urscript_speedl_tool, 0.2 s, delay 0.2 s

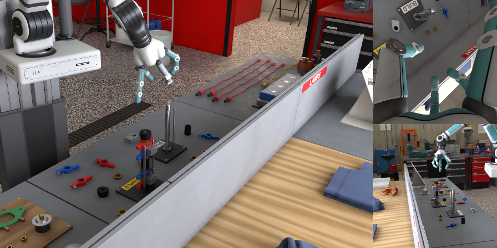R -53 481 1302, 39 85 35, 87 -22 -45, 61, tips 0 -47 147, 113 -37 129, 20 28 137, -20 28 137, -113 -37 129. Camera 1670, 2 44 90, 100 -5 0

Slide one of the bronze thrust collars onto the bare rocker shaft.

speedl(in_tool([0.061, 0.088, 0.210, 0.29, -0.43, -0.35]), a=5)
rq_move(186)
set_thumb([0.000, 0.033, -0.024])
set_index([0.000, 0.000, 0.000])
set_middle([-0.005, -0.008, -0.002])
set_ring([0.006, -0.008, -0.002])
set_little([0.000, 0.000, 0.000])
